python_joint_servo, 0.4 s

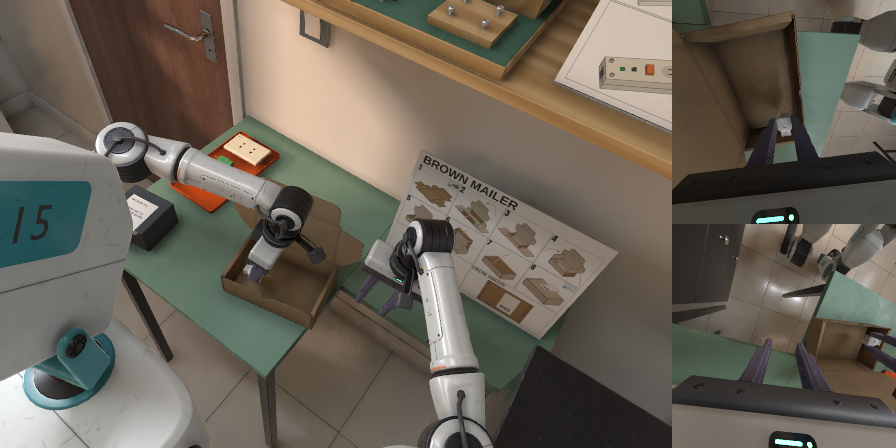R joints 98 41 -86 83 -74 94 -149, 513 -194 136, -5 20 -98, -22 95 21, 44. L joints 105 7 -102 81 -74 99 -7, 442 51 88, -9 27 -96, -98 -21 3, 27. Torso joints 271. Base. Camera 68 -341 955, 53 31 -79, 60 -80 9
right.servo_j([1.716, 0.719, -1.496, 1.448, -1.300, 1.647, -2.608])
right.gripper.move(0.044)
left.servo_j([1.828, 0.118, -1.785, 1.408, -1.288, 1.727, -0.119])
left.gripper.move(0.027)
torso.move(0.271)
base.move(0.000, 0.000, 0.000)

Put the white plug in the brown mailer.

left.servo_j([1.730, 0.103, -1.842, 1.403, -1.362, 1.633, -0.086])
left.gripper.move(0.000)
